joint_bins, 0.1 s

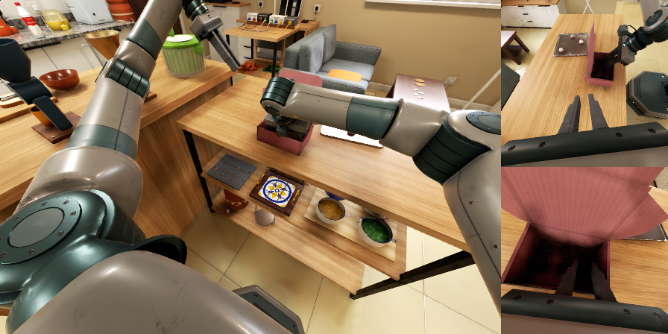R joints 93 -11 -92 82 -121 95 89, 645 193 25, 55 -8 -83, 2 -99 11, 32. L joints 87 55 -47 61 -76 107 -56, 679 469 214, 20 -58 -79, -94 -33 0, 20. Torso joints 539. Base. Camera 122 46 443, 57 37 -74, 54 -84 0

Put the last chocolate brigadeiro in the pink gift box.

128 128 128 128 128 128 128 94 128 128 128 128 128 128 128 40 128 128 128 128
